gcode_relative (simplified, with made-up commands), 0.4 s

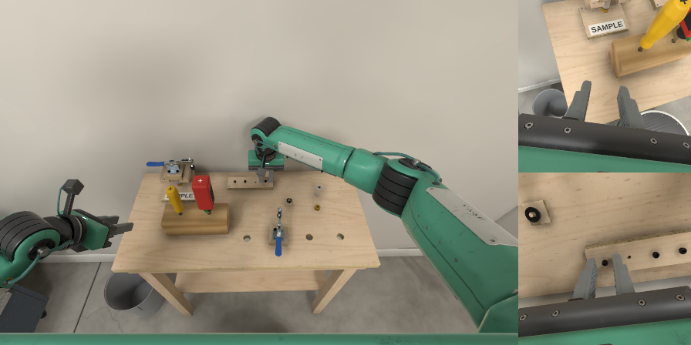R 677 -21 42, 0 -1 -100, -2 100 -1, 22. L 441 348 159, 56 -25 -79, -41 -91 0, 36. Base. Head 0 50. Camera 132 2 731, 64 0 -77, 0 -100 0

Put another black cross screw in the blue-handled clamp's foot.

T1 G91 G1 X-0.2 Y0.3 Z-10.9
